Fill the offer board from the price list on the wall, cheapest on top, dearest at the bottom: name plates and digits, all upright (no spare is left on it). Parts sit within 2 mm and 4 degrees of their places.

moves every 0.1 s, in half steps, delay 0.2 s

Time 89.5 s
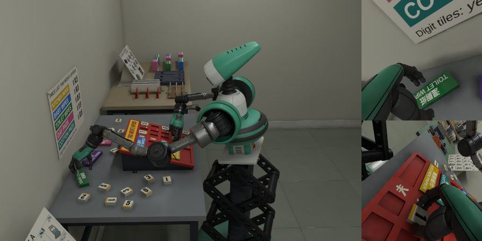C524 R489723697476597500498500400031t515523624i524569625m506569625r490542556l478542551e558687777 L374724623500600500591500541057t515489624i524418626m506417625r490460566l478460559e471690593

Rt501508498i499496499m500497499 L497510484500498500500
Rt500499500i500499500m500499500 L495522470500496500500
Ri500501500m500501500 L495528472
R502498502t500499500i500502500m500502500 L497526486t500497500i500503500m500503500
R502494502t500499500i500503500m500503500 L500522496t500495500i500505500m500505500
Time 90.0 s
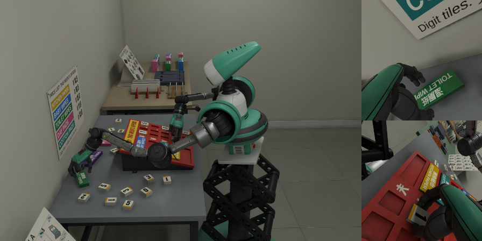C524 R489723697476597500498500400034t515521624i524570626m506570625r490542556l478542551e558687778 L373728619500600500591500542057t515489624i524418626m506417625r490460566l478460559e472691592

R502490502t500498500i500503500m500503500 L502516500t500495500m500505500
R504488500t500496500i500503500m500503500 Lt500495500i500505500m500505500
R504486500t500498500i500503500m500503500r500500503l500498504 Lt500496500i500505500m500505500
R504482500r500499504l500499503 Lt500496500m500505500
R500480502500502498500t500498500i500503500m500502500r500498507l501498506 Lt500498500i499502500m500501500
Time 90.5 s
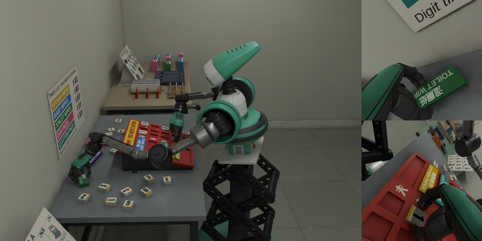C524 R490720697476597500498500400041t515518624i524574626m506575625r490542557l478541551e558686778 L373731619500600500591500542044t515484624i524424626m506424625r490460566l478460559e473692592

R488472506498506498500i500503500m500502500 Lt501490499i499504499m500503499r500500499l501500499
R472464511496512498500t500498500m500502500r500499504l500500503 Lt501483497i499507499m500506498r500500497l501500497
R445460522494522496500r500500502l500500502e476486499 L500492500t502481496i499509498m500508497
R417462531494532496500r500500502l500500502e466486493 L500482500t501481496i499511498m500510497r500500497e496490494
R397464538492538494500 L504466502500504500500r500500497l500500498
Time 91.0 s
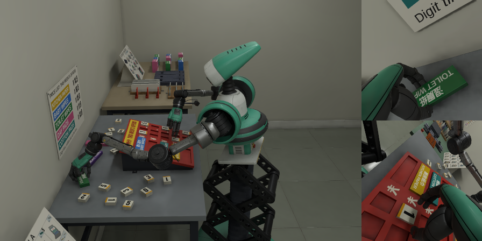C524 R484712700478598500489497401046t515516624i524578626m506578625r490540564l478540558e555684778 L373731619500600500591500542041t515481624i524425625m507425625r491460563l479460557e473692592

R390466542492542494500 L512452506500510500500t501483497i499510498l500500498
R388468547492546494500r500500501 L532440511500524502500m499509498r500500497l500499498
R388468549492548494500 L551428518500538502500t501484497m499508498r499500497l501499498
R388470549492550494500 L571422521500554502500t501485497i499508498l500499498
R388472551492554494500e447478476 L585418527500566502500i500508499r500499498l500499498
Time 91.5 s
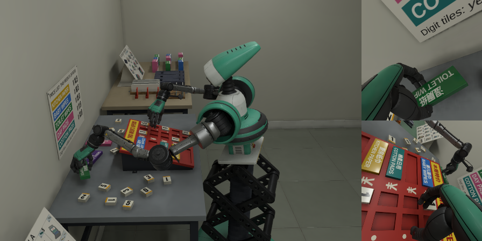C524 R455703712484599500452492413047t515516624i524578626m506578625r490540566l479539559e542682773 L379718621498600500596502527041t515482624i524426625m506426625r490460559l479460554e475690583

R388478557494558494500e449474474 L593420530498572504500t501486498m500507499r500499498l500500498e533480423
R390484562494562494500e449474468 L595426532498576504500l500499498
R393490566494568492500e449474464 L599440534498578502500r500499499
R399496570496572492500e448472460 L601458534498580502500t501486498i499507499m500506498
R409506572498574492500e450472456 L603480534496582502500t501487498i499506499r500498499
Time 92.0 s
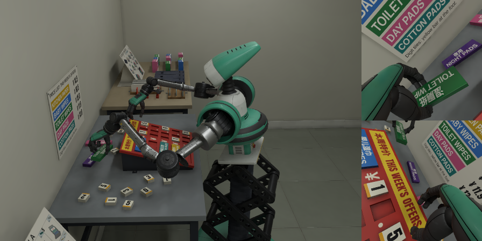C524 R426698727492600499413492451047t515516624i524578626m506578625r490540566l479539559e527675765 L403698629493600499593506463041t515482624i524426625m506426626r490459557l478458551e483686564

R419516571498574492500 L605490534494584504500t501488498
R436542563500566494500 L608500536494584504500m499505499
R452566550502552494500 L606506536494582502500
R469582535502534496500 L606510536492582502500
R483586521502520500500 L606512536490584502500
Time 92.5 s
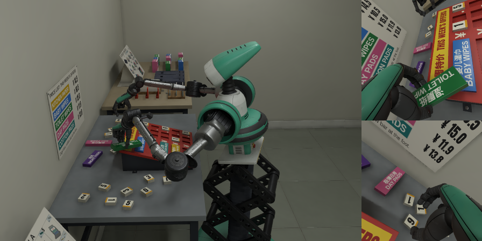C524 R407706744500600499400500509047t515516624i524578626m506578625r490540566l479539559e515670752 L431696638487599499542505409041t515482624i524426626m506426625r490457556l478458551e491682554

R494576510502510502500 L608516538490584502500
R498556502 L608520538490582502500
R500536500 L608524536488582504500
R502524500 L606526536486582505500
L606528536486582503500
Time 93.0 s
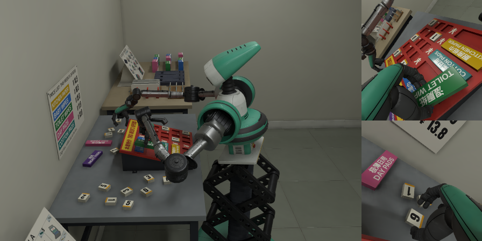C524 R405723747500600500402500519047t515516624i524578626m506578625r490540566l479539559e514676748 L459702648482598500468494405041t515482624i524426626m506426625r490457556l478458551e490686558

L608530538484582503500
L608530538484582505500
R500500500 L606530536484582505500e459522584
L601530534482578505500e453496580
L593532530482570505500e453478578
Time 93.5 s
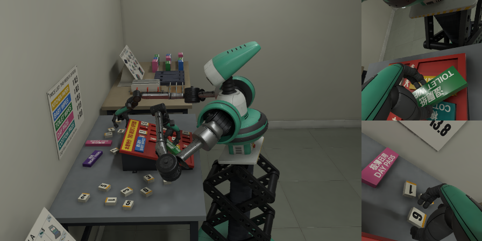C524 R405724747500600500402500519047t515516624i524578626m506578625r490540566l479539559e514677748 L487710658477597500413479455041t515482624i524426626m506426625r490457556l478458551e480694576

L573534523486556503500e465478565
L549534516492540500500e482496549
L524528509496520498500e495508526
L508520504498508498500
hold
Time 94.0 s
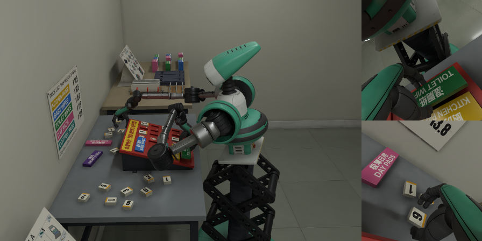C524 R405724747500600500402500519047t515516624i524578626m506578625r490540566l479539559e514677748 L503719663474597500403474500041t515482624i524426626m506426625r490457556l478458551e473692591

hold
hold
L504506504500498500500
L506514506502496502500
L504514506
L502512502
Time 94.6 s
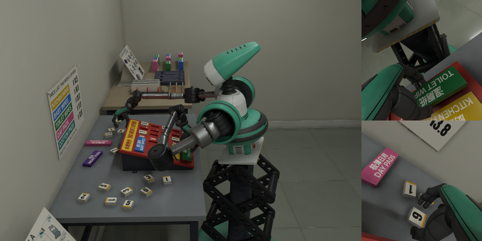C524 R405724747500600500402500519047t515516624i524578626m506578625r490540566l479539559e514677748 L503721664474597500403474500041t515482624i524426626m506426625r490457556l478458551e473693591

L502510500
L502508500
L500508500
L498510500
Lt500487498m500506499
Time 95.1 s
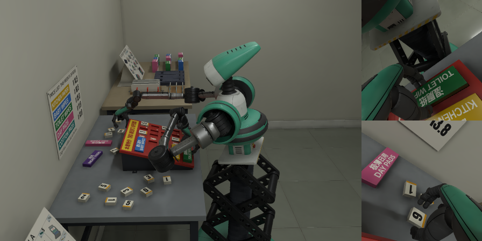C524 R405724747500600500402500519047t515516624i524578626m506578625r490540566l479539559e514677748 L504724664473596500404473499041t515482624i524426626m506426625r490457556l478458551e474694591

hold
hold
R495514516 Lt500490498i500505499m500505498
R487528529500498500500 L500498500t500497500i500502500m500502500
R489536524 Lt500501500i500499500m500499500
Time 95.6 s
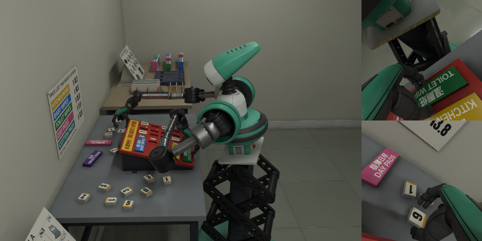C524 R405724747499600500402499519047t515516624i524578626m506578625r490540566l479539559e513677747 L504725664473596500404473499041t515482624i524426626m506426626r490457556l478458551e474694590

R494534512500498500500t500503500i500497500m500497500 L498498500t500501500i500498500m500498500
R500528504t500505500i500495500m500495500 L500494500t500501500i500498500m500498500
R502516502i500495500m500495500 L502490500t500502500i500498500m500498500
R500506500t500504500i500495500m500495500 L504486500t500504500i500497500m500497500
R500502500t500504500i500495500m500495500 L504486500t500502500i500497500m500497500r500501502l500501501
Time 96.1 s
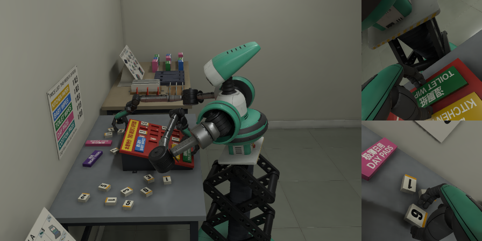C524 R403733751500600500401500517040t515519624i524574626m506574625r490540566l479539559e511679743 L503725664474596500404474499046t515484624i524424626m506423626r490457556l478458551e474694591

Ri500495500m500496500 L504484500r500502506l501502505
Rt501500500i500499500m500499500 L502480498t500498500i500501500m500501500r500501505l500502504
Rt501507499i500497499m500497499r500500499 L490474492500496498500r500501503l501502504
Rt501515497i499494498m500494498r500500497l500500497 L471468485502492498500r500502504l500501504
R500492500t501519495i499492498m500492497l501500497 L443466472502486496500t500499500l501501504
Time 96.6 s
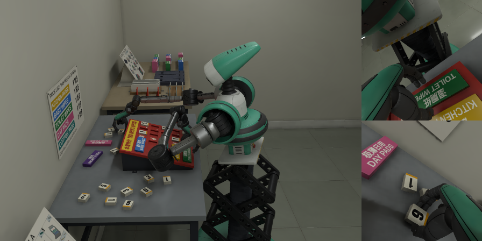C524 R403733751500600500401500517034t515521624i524570626m506570625r490540566l479539559e511679743 L504720664474596501404474499050t515486624i524421626m506421626r490459561l478460555e473692591

R500482498i499492498r500500497 L418468459504482496500l500500503
R502468498t501518496i499490498m499491497r500500497l501501498 L400470452504478496500r500500502
R504454498500502500500l501500498e505480518 L394472448504476496500
R508432498500506500500r500500497l500500498 L392472446506474494500
R514414493500510502500m500491497r500500497l500500498 L390472446506474494500r500499501
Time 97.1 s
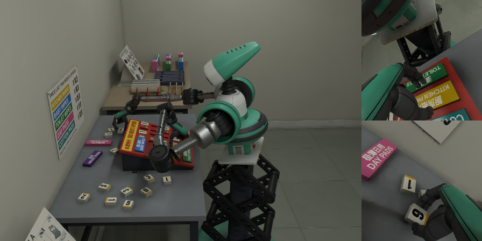C524 R403729751500600500402500517031t515524624i524570625m506569625r490540562l479540556e512677745 L485712655477597500404478483048t515485624i524422626m506422626r490461565l478461559e476685575

R524404491500514502500 L392474444504474496500
R531396487500520502500t501516496i499492498m500492498r500501497l500501498 L392476442504472496500
R545406480498530504500t501515496m500493498l500501498 L393480438504470494500
R559424472496540506500e532480545 L393484436502470494500
R579454465496554508500t501514497r499501499l500501499 L395494434502468496500
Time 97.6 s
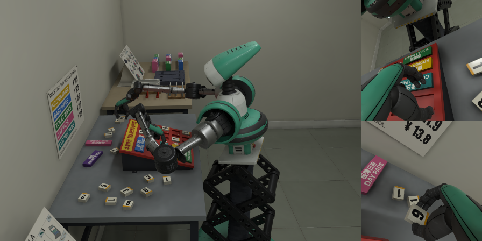C524 R409705749497600501405497531031t515523624i524569625m506569625r490540558l479540552e518670756 L456705639484599501410486458048t515485624i524422626m506422626r491460566l478461559e480679565

R594478458494566510500 L397506432502466496500e498486496
R604498452492572510500r500502499 L403520428502466494500
R606510450490574510500 L407530424502464494500
R608520448486576511500 L411538422502462494500
R606524450484574511500e498512494 L417544419500462492500
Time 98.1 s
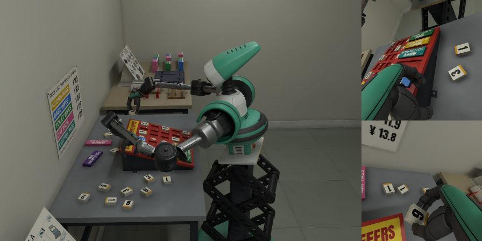C524 R432697738486599500436491576031t515523624i523569625m506569625r490542556l478542551e525673764 L429706621491600501426494433048t515485624i524422626m506422626r491460566l478461559e480677565

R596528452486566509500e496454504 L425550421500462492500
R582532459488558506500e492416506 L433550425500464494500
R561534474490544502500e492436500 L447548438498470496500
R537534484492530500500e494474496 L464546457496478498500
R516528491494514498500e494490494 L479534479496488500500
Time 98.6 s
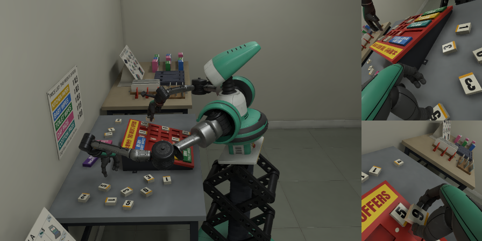C524 R456704726474597501491497600031t515523624i523569625m506569625r490542556l478542551e525664764 L409717600499600502453501412047t515485624i524422626m506422626r491460566l478461559e475677571

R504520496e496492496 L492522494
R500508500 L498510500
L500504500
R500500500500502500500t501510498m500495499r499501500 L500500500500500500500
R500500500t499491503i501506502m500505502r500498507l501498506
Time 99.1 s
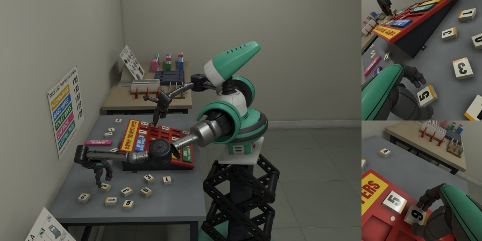C524 R459709725474597500500500600016t515533622i523563624m506564624r490542556l478542551e524663764 L405724595500600500460500409047t515485624i524422626m506422626r491460566l478461559e474677574

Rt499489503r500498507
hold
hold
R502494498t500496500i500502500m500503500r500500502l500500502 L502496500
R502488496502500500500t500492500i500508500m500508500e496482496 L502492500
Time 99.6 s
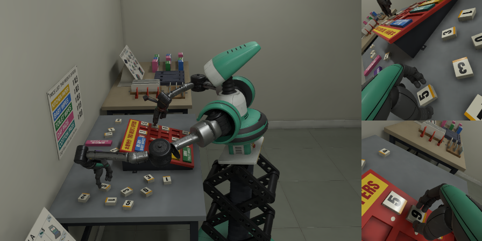C524 R459709725474597501501500600026t515527624i524568626m506568625r490541563l479540557e524663764 L405724595500600500460500409047t515485624i524422626m506422626r491460566l478461559e474677574

R500482494504500498500t500490500i500510500m500510500r500500502e492472492
R498482492504500498500m500507500r500500502l500500501e490474488 L500498500
R496486492504500498500e490478488 L500504500
R496494494e489480486 L500506500
R496500496502500498500e494486492
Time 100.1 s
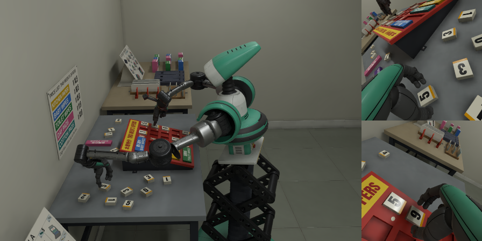C524 R459706723475597503501497600046t515517624i524578626m506577625r490541566l479540559e522657762 L406723595500600500460500409047t515485624i524422626m506422626r491460566l478461559e474677574

R496504496e496488494
Re498492496
hold
hold
hold
